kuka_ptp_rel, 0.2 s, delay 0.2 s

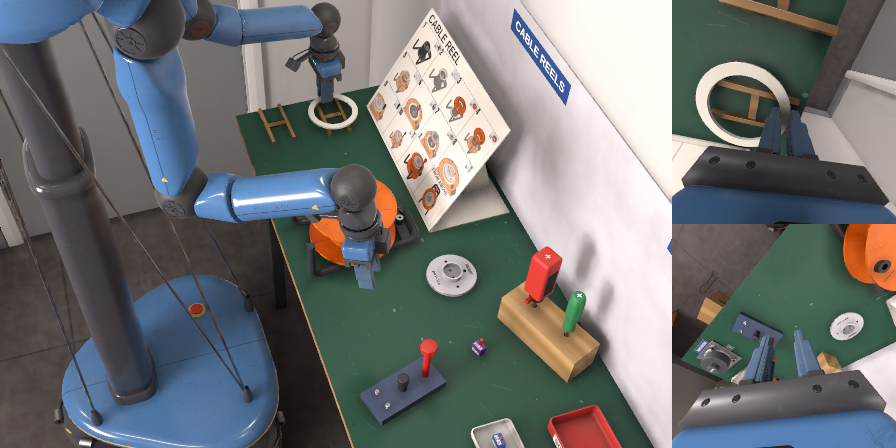R joints 32 -5 118 0 -105 0, 372 -401 215, 12 -8 -99, 54 84 0, 30. L joints 8 14 63 0 -77 -4, 499 275 35, 0 -1 -100, -7 100 -1, 14. Torso joints 845. Base. Camera 20 -1293 1496, 20 61 -77, 95 -31 0

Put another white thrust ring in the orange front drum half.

R: PTP_REL {A1 -0.19, A2 0.04, A3 -0.03, A4 -0.08, A5 -0.01, A6 0.16}
L: PTP_REL {A1 -5.86, A2 -1.40, A3 6.11, A4 -0.26, A5 -5.08, A6 1.98}
L: GRIP(8.1)
